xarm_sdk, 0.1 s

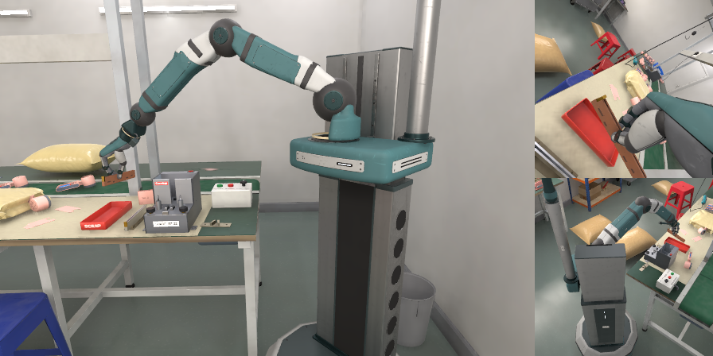R 459 -592 166, -11 -19 -98, 75 -66 4, 2, tips 19 38 124, 21 56 125, 5 54 125. Base. Camera 787 543 419, -64 -72 -25, -74 67 -2
arm.set_servo_cartesian([459.5, -591.8, 165.8, 177.5, 12.4, 48.4])
arm.set_gripper_position(14)
arm.move_thumb(18.5, 38.5, 123.6)
arm.move_index(21.0, 56.0, 125.4)
arm.move_middle(4.5, 54.2, 124.7)
base.move(0.0, 0.0, 0.0)

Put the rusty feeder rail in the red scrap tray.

arm.set_servo_cartesian([480.1, -619.1, 128.7, 176.8, 12.4, 48.5])
arm.set_gripper_position(0)
arm.move_thumb(22.3, 78.4, 99.6)
arm.move_index(18.6, 27.1, 109.3)
arm.move_middle(5.1, 42.1, 117.6)
